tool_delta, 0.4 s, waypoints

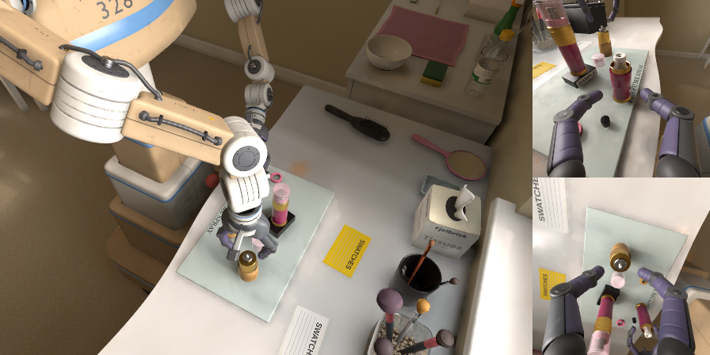R -32 713 356, -1 100 0, -96 -1 28, 49, tips 0 -33 146, 0 32 146. L -47 778 621, -14 34 -93, -99 0 15, 55, tips 0 37 146, 0 -35 147. Base. Camera 839, 1 79 61, 100 -1 0

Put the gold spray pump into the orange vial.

R500498503500500495501t500500500i500500500 L500500500500500500501t500500500i500500500 B500500500
